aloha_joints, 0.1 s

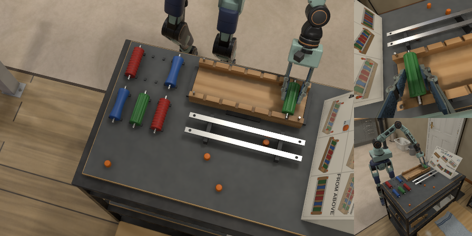R joints -82 52 -26 96 139 -20 99, 440 485 87, 62 6 -78, 11 -99 0, 39. Torso joints 436. Camera 1131 452 1485, -32 -19 -93, -39 92 -6
[-1.435, 0.913, -0.460, 1.675, 2.434, -0.357, 1.729, 0.28, 0.436]

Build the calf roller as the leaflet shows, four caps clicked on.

[-1.440, 0.925, -0.464, 1.673, 2.432, -0.349, 1.740, 0.13, 0.436]
